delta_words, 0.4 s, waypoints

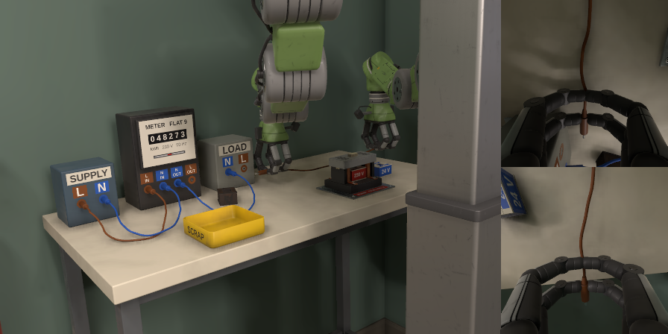R 379 332 1524, 1 100 0, -48 0 88, 0, tips 19 -6 129, 18 3 129, -18 11 129, -18 -11 128. L 43 340 1341, -1 100 0, 50 0 -86, 0, tips 19 6 129, 18 -4 129, -18 -11 129, -18 11 129. Base. Camera 1218, -1 23 97, 100 6 0

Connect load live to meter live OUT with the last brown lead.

R right 0 ccw 1t500519484i500471474m500471476r500529476 L up 8 tipaway 0t500480484i500529473m500529475r500470476 B500500500
